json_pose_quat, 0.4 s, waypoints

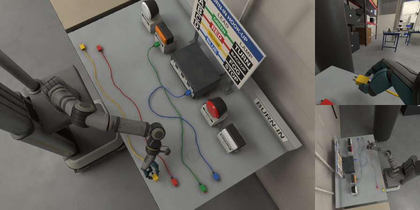R 276 -562 50, 4 -71 -70, -100 -5 0, 8, tips 13 24 104, 14 53 105, 5 37 54. Base. Camera 262 -629 1255, 15 28 -95, 87 -49 0
{"arm": {"position": [0.276, -0.562, 0.050], "rotation": [0.265, 0.669, -0.636, 0.279], "gripper": 0.008, "thumb": [0.013, 0.024, 0.104], "index": [0.014, 0.053, 0.105], "middle": [0.005, 0.037, 0.054]}, "base": [0.000, 0.000, 0.000]}

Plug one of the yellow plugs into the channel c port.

{"arm": {"position": [0.333, -0.494, 0.078], "rotation": [0.218, 0.760, -0.523, 0.318], "gripper": 0.000, "thumb": [0.015, 0.040, 0.099], "index": [0.016, 0.037, 0.099], "middle": [0.005, 0.037, 0.053]}}
